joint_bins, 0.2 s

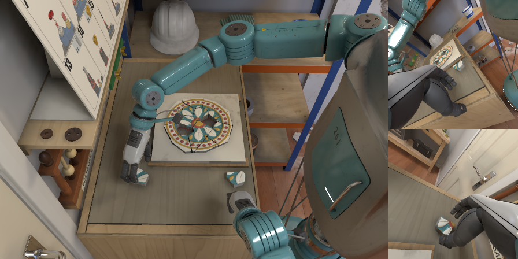R joints 81 21 -89 56 103 -48 -38, 608 -86 64, 0 0 -100, 45 89 0, 59, tips 15 10 124, 21 83 125, 4 83 125. L joints 50 45 -59 126 69 -68 -10, 349 83 87, 0 0 -100, -19 98 0, 50, tips 15 -14 125, 21 -79 126, 4 -79 125. Torso joints 362. Base. Camera 480 389 842, -3 -62 -79, -100 3 1

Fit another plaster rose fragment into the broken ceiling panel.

126 117 135 106 137 118 103 157 128 128 128 128 128 128 128 128 128 128 128 128 128 128 128 128 133 128 128 128 128 128 128 128 128 128 128 128 128 128
